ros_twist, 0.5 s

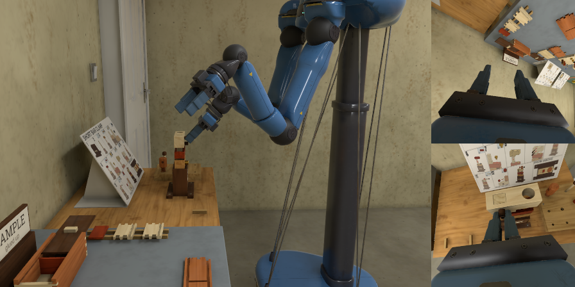R 542 127 223, 69 2 -73, 1 -100 -1, 12. L 543 484 387, 66 39 -64, -50 87 1, 52. Base. Camera 499 1584 540, -4 -97 -23, -100 4 0

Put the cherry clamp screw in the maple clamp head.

right_twist: {linear: {x: -0.027, y: -0.008, z: 0.024}, angular: {x: 0.00, y: 0.00, z: 0.00}}
right_gripper: {position: 0.022}
left_twist: {linear: {x: 0.000, y: 0.000, z: 0.000}, angular: {x: 0.00, y: 0.00, z: 0.00}}
left_gripper: {position: 0.052}
cmd_vel: {linear: {x: 0.000, y: 0.000}, angular: {z: 0.000}}
